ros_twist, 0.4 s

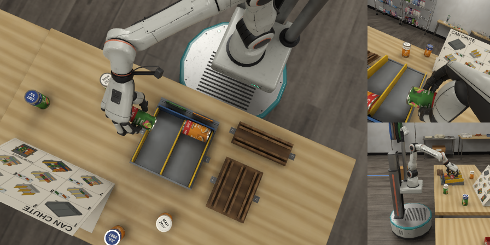R 551 -246 137, -1 26 -97, 100 -4 -2, 47, tips 21 30 176, 34 98 178, 9 99 177, -14 61 80, -31 60 72. Base. Camera 669 -35 1220, -15 -6 -99, -40 92 1

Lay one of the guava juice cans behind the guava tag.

twist: {linear: {x: -0.027, y: 0.161, z: -0.028}, angular: {x: 0.48, y: -0.09, z: 0.08}}
gripper: {position: 0.032}
thumb: {thumb_x: 0.000, thumb_y: 0.000, thumb_z: 0.000}
index: {index_x: 0.000, index_y: 0.000, index_z: 0.000}
middle: {middle_x: 0.000, middle_y: 0.000, middle_z: 0.000}
ring: {ring_x: 0.000, ring_y: 0.000, ring_z: 0.000}
little: {little_x: 0.000, little_y: 0.000, little_z: 0.000}
cmd_vel: {linear: {x: 0.000, y: 0.000}, angular: {z: 0.000}}
